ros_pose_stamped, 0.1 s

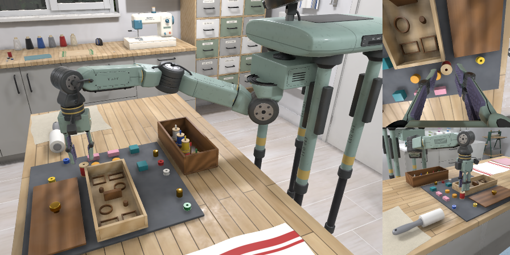R 877 -32 84, 0 0 -100, 98 -18 0, 40. Base. Camera 871 841 585, -35 -82 -45, -92 39 0
pose: {position: {x: 0.8765, y: -0.0322, z: 0.0845}, orientation: {x: -0.767, y: -0.642, z: 0.001, w: 0.000}}
gripper: {position: 0.0401}
base: {forward: 0.0000, left: 0.0000, turn_left: 0.000}

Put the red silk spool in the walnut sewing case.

pose: {position: {x: 0.8765, y: -0.0322, z: 0.0795}, orientation: {x: -0.766, y: -0.643, z: 0.001, w: 0.001}}
gripper: {position: 0.0431}
base: {forward: -0.0002, left: 0.0001, turn_left: 0.000}
